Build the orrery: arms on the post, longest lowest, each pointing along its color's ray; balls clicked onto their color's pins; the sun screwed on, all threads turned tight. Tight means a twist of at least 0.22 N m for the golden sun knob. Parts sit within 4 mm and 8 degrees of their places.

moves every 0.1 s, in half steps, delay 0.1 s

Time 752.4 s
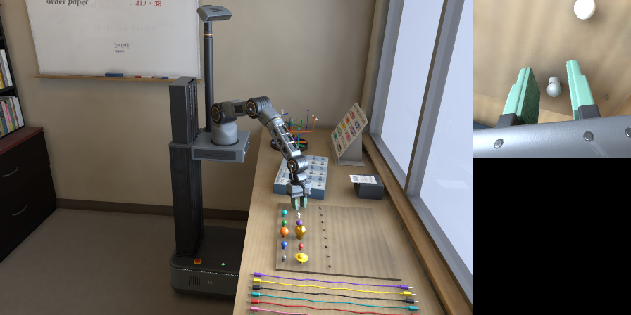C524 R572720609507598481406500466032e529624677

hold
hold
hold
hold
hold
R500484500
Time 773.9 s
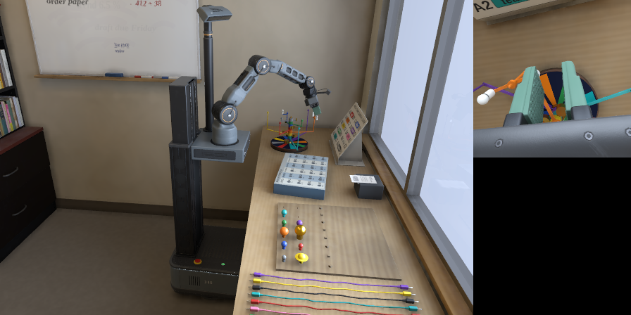C524 R624666788541591494484500401024e532588758

R465514372500512503500
R465516372500514503500
R465516372498516501500
R465518372498520501500
R464520371498522501500
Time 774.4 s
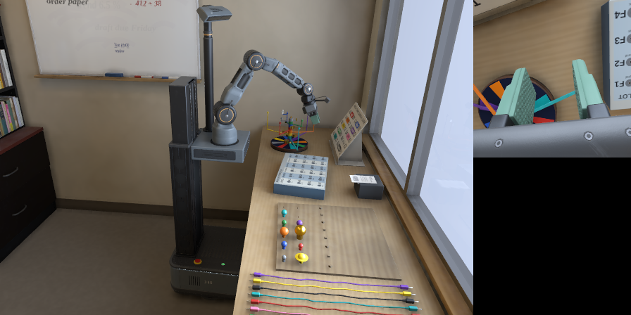C524 R616669754538592490474500403042e524580745

R465520369497522503500
R467520371497524503500
R467520374498524501500
R467520374497522500500
R467522371497522500500
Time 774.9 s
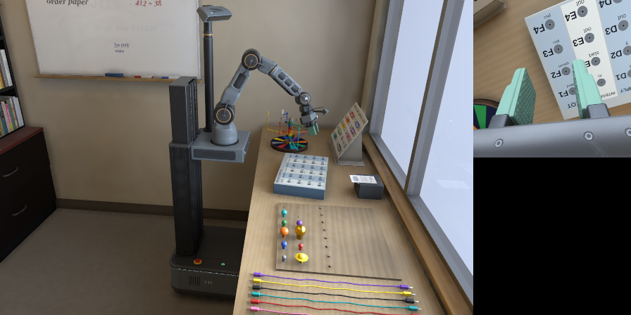C524 R606675720534592481455499411042e521578735

R467524371497522500500
R467522371497522500500
R467522374497522500500
R467522371496524498500
R468522372496524498500
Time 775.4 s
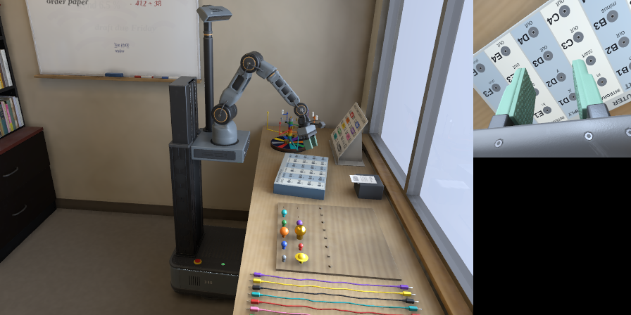C524 R597681686530592473438498422042e522580724

R468522372496522498500
R467524371496522498500
R468524370495522497500
R468524372495522497500
R468524372495522497500
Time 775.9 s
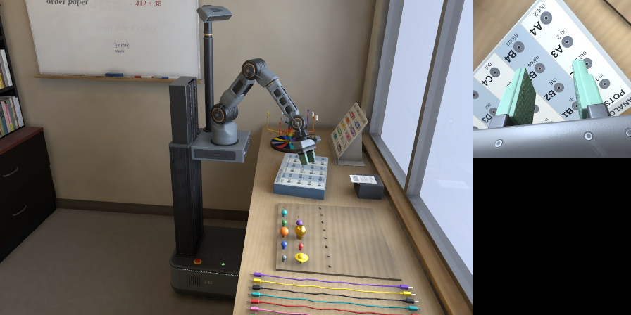C524 R588687651526590465423497436042e524587709

R468524370495522497500
R468526370495522494500
R468528372495520494500
R467528371493520495500
R468528372495518497500
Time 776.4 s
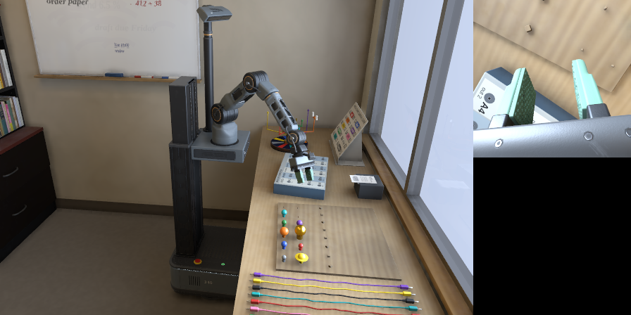C524 R579694618522588457412498453042e525599691

R469530374496514495500
R470532378497510497500
R471534385497508497500
R476534400
R482532420497502500500
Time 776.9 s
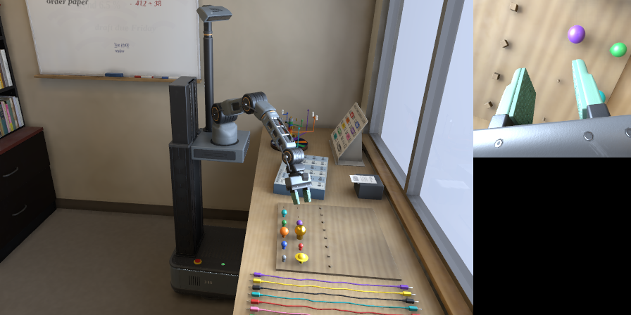C524 R570702585519586452407500464042e523621674

R491530450
R498528476
R501518492
R502510499
hold
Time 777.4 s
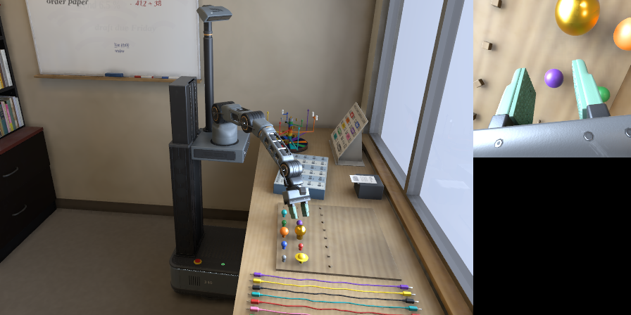C524 R567710573518586451406500465042e522639669

hold
hold
R501516502
R501532502
R500538500
